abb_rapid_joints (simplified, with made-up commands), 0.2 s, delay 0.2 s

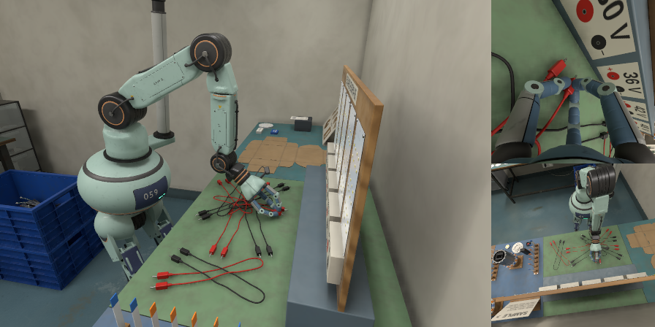R joints -22 49 128 10 -54 57, 485 185 22, 75 18 -63, 51 -77 39, 6, tips 0 -13 145, 5 3 143, -11 9 146. Torso joints 283. Base. Camera 860 -543 556, -52 75 -40, 82 57 -1
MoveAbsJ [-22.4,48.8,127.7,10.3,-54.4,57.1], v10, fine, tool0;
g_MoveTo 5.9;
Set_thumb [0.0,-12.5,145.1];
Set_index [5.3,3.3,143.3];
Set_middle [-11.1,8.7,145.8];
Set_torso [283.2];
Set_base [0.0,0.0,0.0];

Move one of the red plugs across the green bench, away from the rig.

MoveAbsJ [-22.7,46.7,129.3,10.7,-53.8,56.9], v50, fine, tool0;
g_MoveTo 0.0;
Set_thumb [0.0,-7.0,142.6];
Set_index [2.3,1.3,141.2];
Set_middle [-3.1,1.7,140.8];
Set_base [-0.3,0.1,0.0];
